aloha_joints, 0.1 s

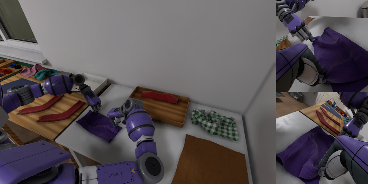R joints 81 43 -50 94 95 -72 -53, 507 -105 815, 1 12 -99, 3 99 12, 0, tips 10 39 124, 18 47 124, 7 45 63, -10 43 55. L joints 103 31 -76 70 111 -73 -73, 554 68 808, -1 -5 -100, 23 97 -5, 0, tips 10 -40 125, 17 -49 125, 6 -44 67, -10 -40 59. Torso joints 343. Base. Camera 71 -467 1468, 72 34 -61, 41 -91 -3
[1.792, 0.539, -1.329, 1.225, 1.933, -1.268, -1.272, 0.00, 0.010, -0.040, 0.125, 0.017, -0.049, 0.125, 0.006, -0.044, 0.067, -0.010, -0.040, 0.059, 1.421, 0.749, -0.880, 1.641, 1.663, -1.250, -0.920, 0.00, 0.010, 0.039, 0.124, 0.018, 0.047, 0.124, 0.007, 0.045, 0.063, -0.010, 0.043, 0.055, 0.343, 0.000, 0.000, 0.000]

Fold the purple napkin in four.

[1.785, 0.589, -1.310, 1.283, 1.952, -1.263, -1.248, 0.00, 0.018, -0.069, 0.112, 0.022, -0.023, 0.111, 0.006, -0.044, 0.064, -0.010, -0.041, 0.058, 1.431, 0.774, -0.899, 1.684, 1.664, -1.210, -0.862, 0.00, 0.018, 0.066, 0.112, 0.022, 0.023, 0.111, 0.007, 0.044, 0.063, -0.010, 0.042, 0.056, 0.344, 0.000, 0.000, 0.000]
